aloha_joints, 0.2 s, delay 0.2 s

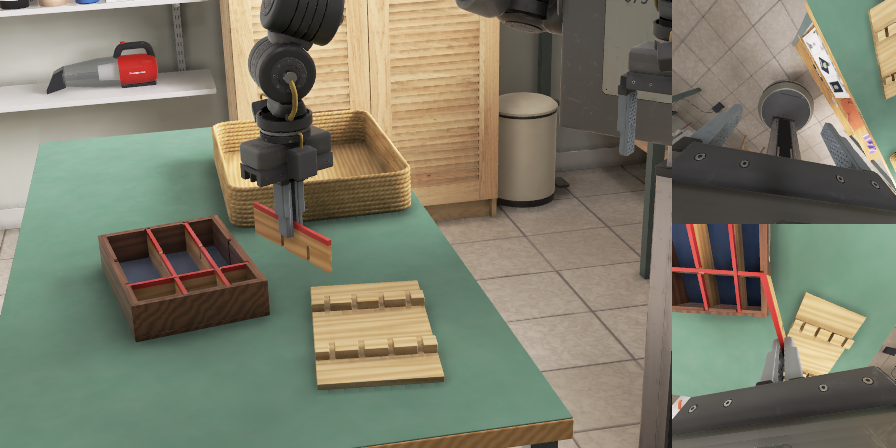R joints 117 31 -128 90 -68 22 69, 573 -319 971, -1 -1 -100, -97 24 0, 4. L joints 127 18 -96 129 -71 31 -156, 372 106 1088, 0 0 -100, 0 -100 0, 110. Torso joints 706. Base. Camera 1557 596 1511, -71 -60 -37, -63 77 -4
[2.215, 0.320, -1.667, 2.253, -1.246, 0.537, -2.718, 1.00, 2.039, 0.550, -2.238, 1.575, -1.179, 0.391, 1.208, 0.04, 0.706, 0.000, 0.000, 0.000]

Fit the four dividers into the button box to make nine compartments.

[2.214, 0.319, -1.668, 2.253, -1.246, 0.537, -2.718, 1.00, 2.066, 0.690, -2.347, 1.413, -1.198, 0.389, 0.163, 0.00, 0.706, 0.000, 0.000, 0.000]
